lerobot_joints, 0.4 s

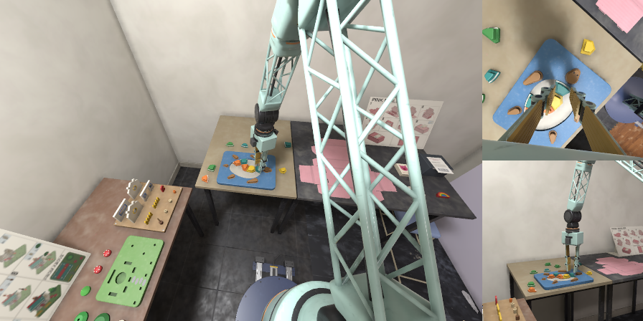R joints -17 46 116 0 17 76, 690 201 828, 1 0 -100, -86 -51 -1, 41. Torso joints 156. Base. Camera 57 220 1582, 65 9 -76, 14 -99 0
{"j1.pos": -17.0, "j2.pos": 46.4, "j3.pos": 115.9, "j4.pos": 0.1, "j5.pos": 17.4, "j6.pos": 76.4, "grip.pos": 23, "t1.pos": 156.4, "forward.pos": 0.0, "left.pos": 0.0, "turn_left.pos": 0.0}

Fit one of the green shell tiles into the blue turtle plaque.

{"j1.pos": -15.8, "j2.pos": 47.8, "j3.pos": 109.0, "j4.pos": 0.2, "j5.pos": 23.0, "j6.pos": 63.8, "grip.pos": 23, "t1.pos": 156.3, "forward.pos": 0.0, "left.pos": 0.0, "turn_left.pos": 0.0}
